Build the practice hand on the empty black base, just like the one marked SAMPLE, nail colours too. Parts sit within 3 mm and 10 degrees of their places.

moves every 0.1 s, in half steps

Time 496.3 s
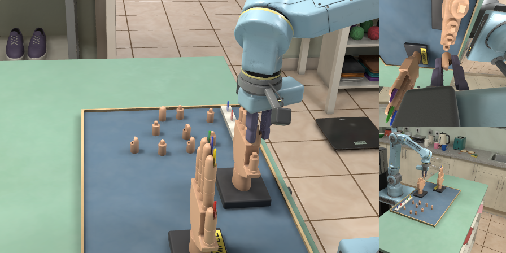C530 R534629461500600500588500547016e613558465

hold
hold
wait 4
R500510500
R500518500
R500520500
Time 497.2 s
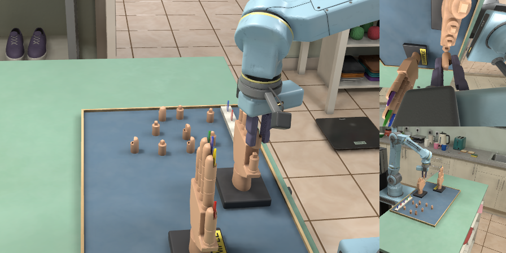C530 R534631461500600500588500547016e612558465

R501516502
R501514502
R500512500
R500512500
R500512500
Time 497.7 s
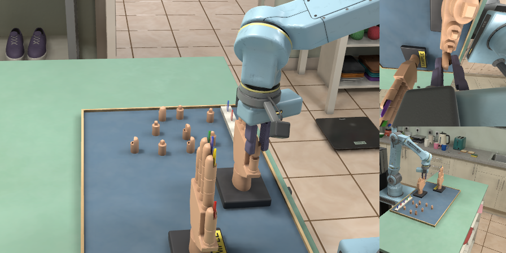C530 R534635461500600500588500547016e611559464

R500508500
hold
hold
R500500500500500500510
R500500500500500500507
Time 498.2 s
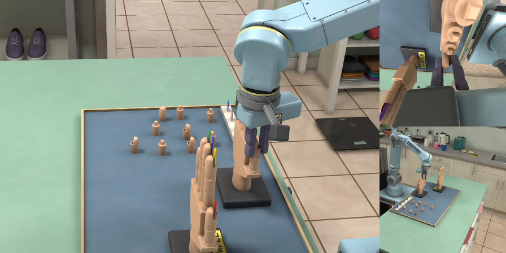C530 R534636461500600500588500547016e611559464

hold
hold
hold
hold
R497492499
R497478497
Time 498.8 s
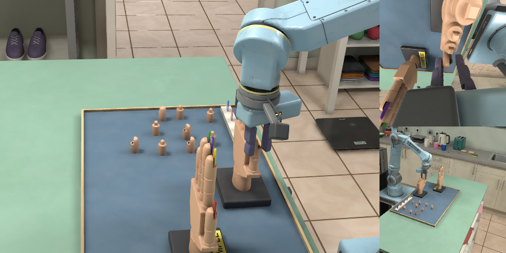C530 R534635461500600500588500547023e611559464

R497456499
R499438503
R499440518500502500500
R499456536500504500500
R498478563500508500500
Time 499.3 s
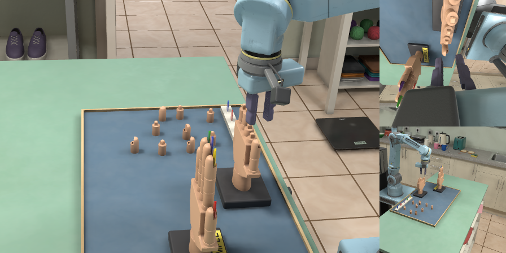C530 R533622467500600500589500545023e614558465

R498492587500512500490
R496500603500514500500
R497500609500514500500
R496500612500514500500
R496500612500514500500
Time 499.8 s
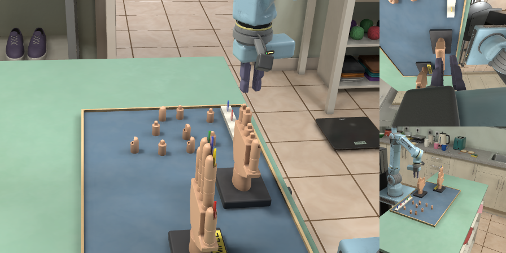C530 R533621495500600500594500533013e610559468

R497500614500514500500
R498504611500514500500
R496514612500514500500
R496526612502514499500
R496550603502514499500
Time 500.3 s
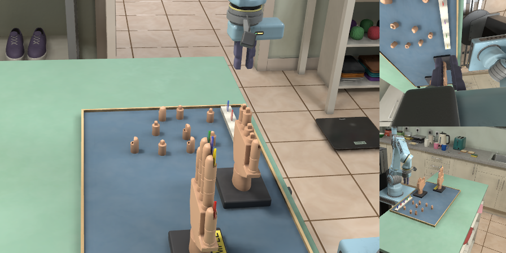C530 R532625525500600500598500521013e597562474

R498576597501512502500
R497598576501510502500
R497600547
R499586522
R499562507500502500500
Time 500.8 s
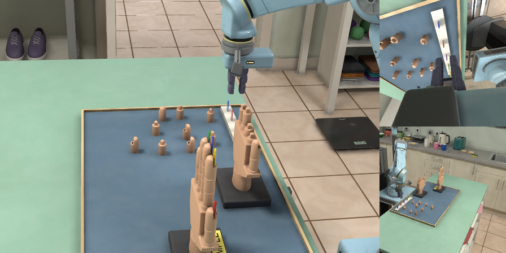C530 R532648540500600500599500515013e584567483

R500540500
R499526498
R499512498
R499506498
hold
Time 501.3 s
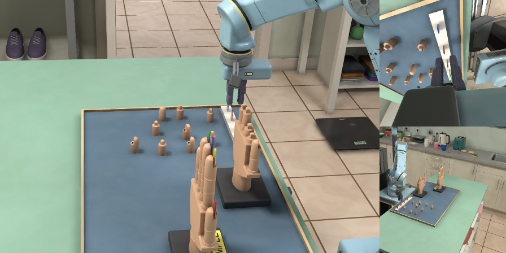C530 R532654539500600500599500514013e581569484

R500500500
hold
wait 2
R500510500
R500522500
R500530500
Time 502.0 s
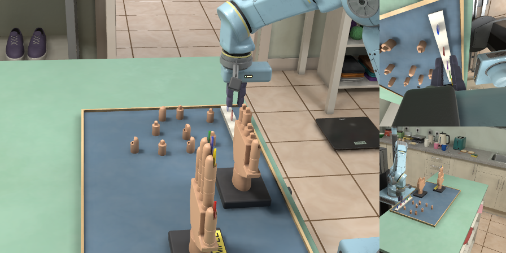C530 R532655539500600500599500514013e581569484

R501530502
R503522501
R503512501
hold
hold
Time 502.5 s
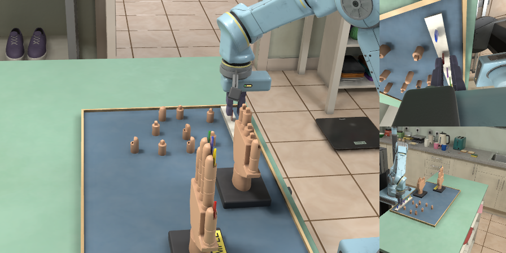C530 R532661540500600500599500514013e579570485

R502498499500498500487
hold
R500500500500500500500
hold
hold
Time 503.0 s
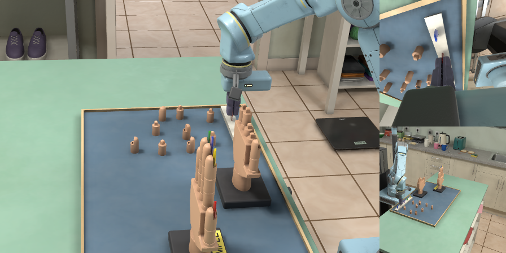C530 R533660540500600500599500515001e579570485

hold
R500498500
R500492500
R500476500
R500458500
R500434500
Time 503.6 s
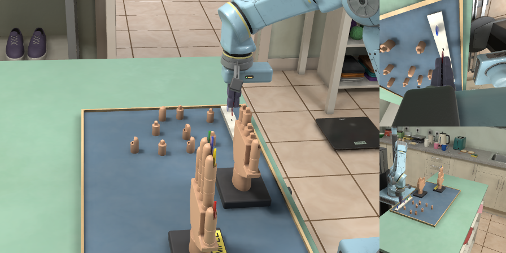C530 R533654540500600500599500515001e581569484

R500414500
R501400493
R501394482
R501396460
R504402437
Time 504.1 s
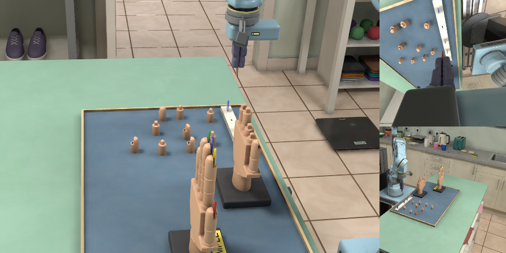C530 R533627534500600500599500515001e590564479

R507416413
R506436398
R507460391
R507480391
R508492387
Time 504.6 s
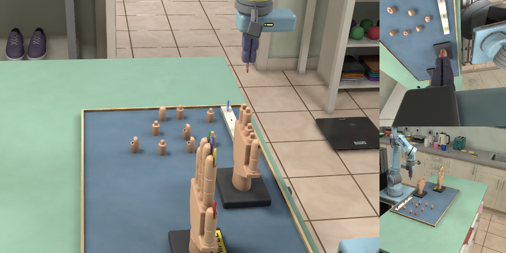C530 R534614506500600500599500515001e606559471

R507498389
R507500389
R507502391
R507504391
R505508396
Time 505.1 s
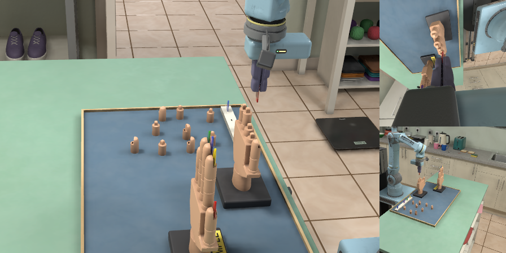C530 R536614476500600500599500515001e617558467

R503522415
R504534441
R503532463
R503522477
R500514487
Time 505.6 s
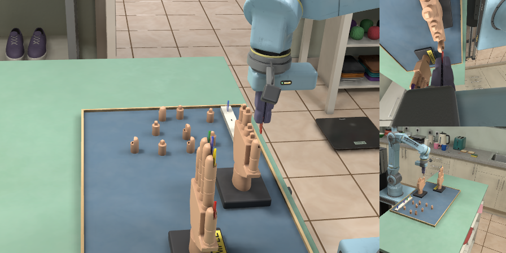C530 R537621463499600500599501515001e617558466

R499508494
R499504498502498499500
R500502500
R500502500500500500500
hold
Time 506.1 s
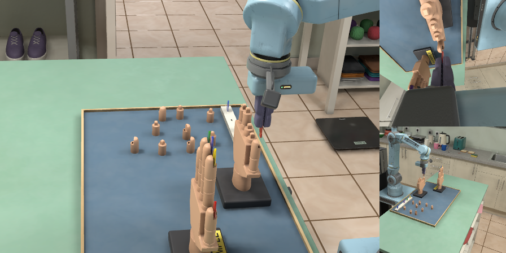C530 R537622463500600500599500516001e617558466

R500500500
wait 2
R500508500
R500518500
R498522501
R498518501
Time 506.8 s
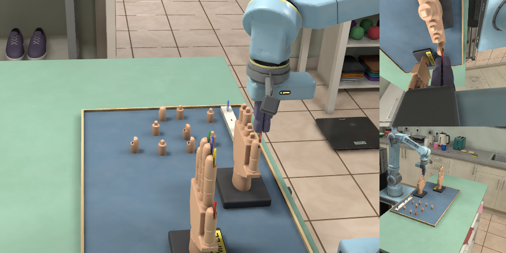C530 R536625463500600500599500516001e616558465

R500514500
R501514502
R500512500
R500510500
R500506500
